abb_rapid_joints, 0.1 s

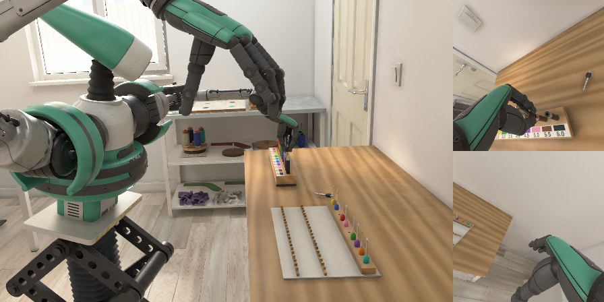R joints 8 121 31 90 114 -79 16, 482 -387 434, 0 0 -100, 100 0 0, 96, tips 15 -12 123, 21 106 124, 4 106 125, -13 107 122, -28 104 102. L joints 111 96 -98 113 62 -71 52, 470 493 127, -5 1 -100, -85 -53 4, 4, tips 15 -36 124, 25 -54 126, 6 -56 126, -9 -40 60, -21 -41 54. Torso joints 200. Base. Camera 603 -880 522, -24 93 -28, 97 24 -5
T_ROB_R: MoveAbsJ [8.3,121.0,31.3,89.8,114.1,-79.1,15.5], vmax, fine, tool0;
T_ROB_R: g_MoveTo 96.0;
T_ROB_R: Set_thumb [15.0,-12.0,123.1];
T_ROB_R: Set_index [21.1,105.6,124.2];
T_ROB_R: Set_middle [3.9,106.3,125.3];
T_ROB_R: Set_ring [-12.5,106.7,121.6];
T_ROB_R: Set_little [-28.2,104.4,102.2];
T_ROB_L: MoveAbsJ [110.7,96.1,-97.7,112.7,61.9,-71.5,52.0], vmax, fine, tool0;
T_ROB_L: g_MoveTo 4.3;
T_ROB_L: Set_thumb [15.2,-35.8,124.4];
T_ROB_L: Set_index [24.6,-53.7,126.2];
T_ROB_L: Set_middle [6.0,-56.4,125.7];
T_ROB_L: Set_ring [-9.5,-40.0,60.2];
T_ROB_L: Set_little [-21.4,-40.5,54.1];
Set_torso [200.4];
Set_base [0.0,0.0,0.0];

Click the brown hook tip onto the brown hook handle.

T_ROB_R: MoveAbsJ [8.2,121.0,31.3,89.8,114.1,-79.0,15.5], vmax, fine, tool0;
T_ROB_L: MoveAbsJ [112.0,99.7,-100.2,116.4,58.0,-67.4,54.7], vmax, fine, tool0;
T_ROB_L: g_MoveTo 0.0;
T_ROB_L: Set_thumb [15.4,-44.3,122.3];
T_ROB_L: Set_index [23.2,-49.9,124.4];
T_ROB_L: Set_middle [5.9,-52.2,124.1];
T_ROB_L: Set_ring [-9.5,-40.5,58.9];
T_ROB_L: Set_little [-21.3,-40.7,53.3];
Set_base [0.0,-0.1,0.0];
